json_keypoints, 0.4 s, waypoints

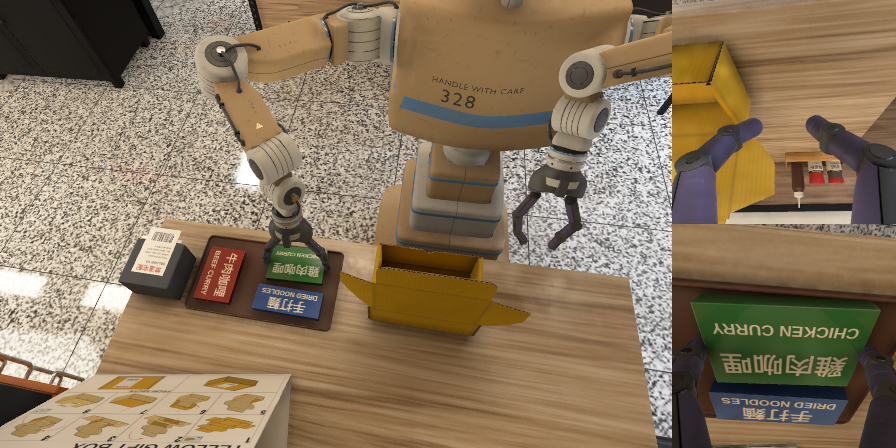R 424 -375 23, 21 1 -98, -4 100 0, 125, tips 0 -71 147, 0 70 147. L 366 111 154, 56 -4 -83, 6 100 -1, 36, tips 0 27 146, 0 -26 147. Base. Camera 793 -144 882, -48 -16 -86, -18 98 -8
{"right": {"points": [398.9, -376.1, 140.5, 426.6, -447.9, 23.3, 421.2, -303.1, 23.0], "thumb": [0.0, -71.0, 147.0], "index": [0.0, 70.5, 147.3]}, "left": {"points": [298.6, 115.6, 252.9, 367.5, 138.5, 153.4, 364.2, 82.6, 153.9], "thumb": [0.0, 26.7, 146.2], "index": [0.0, -25.9, 146.7]}, "base": [0.0, 0.0, 0.000]}

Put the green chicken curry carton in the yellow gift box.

{"right": {"points": [399.0, -375.9, 171.7, 426.6, -439.3, 54.1, 420.7, -309.6, 54.5], "thumb": [0.0, -48.0, 151.1], "index": [0.0, 36.9, 152.1]}, "left": {"points": [299.5, 113.6, 253.2, 367.8, 138.4, 153.5, 365.1, 81.6, 153.7], "thumb": [0.0, 27.3, 146.4], "index": [0.0, -26.2, 146.8]}, "base": [0.3, -0.2, 0.000]}
